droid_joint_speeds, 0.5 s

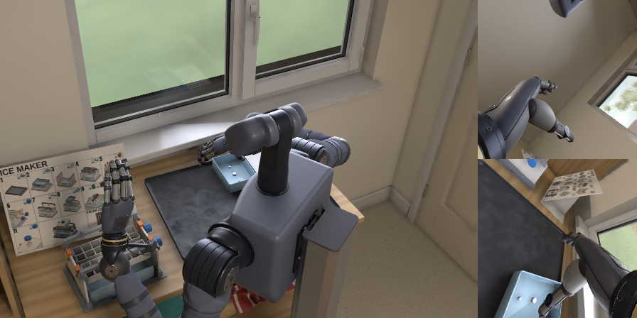R joints -3 60 0 91 82 -53 -56, 491 -469 137, 18 -15 -97, 71 71 3, 96, tips 15 -32 112, 21 125 111, 4 126 112, -12 126 109, -29 121 88. L joints 1 14 7 138 -26 30 51, 392 168 589, 73 -49 47, 56 4 -83, 96, tips 15 12 123, 21 -106 124, 4 -106 125, -13 -107 122, -28 -104 102. Torso joints 814. Base. Camera -402 930 1532, 39 -66 -64, -85 -53 3

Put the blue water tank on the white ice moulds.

[0.40, -0.15, -0.08, -0.93, 0.37, -0.36, -1.22, 0.00, 0.000, 0.000, 0.000, 0.000, 0.000, 0.000, 0.000, 0.000, 0.000, 0.000, 0.000, 0.000, 0.000, 0.000, 0.000, 0.00, 0.00, 0.01, 0.00, 0.00, 0.00, 0.00, 0.00, 0.000, 0.000, 0.000, 0.000, 0.000, 0.000, 0.000, 0.000, 0.000, 0.000, 0.000, 0.000, 0.000, 0.000, 0.000, 0.000, 0.000, 0.000, 0.000]
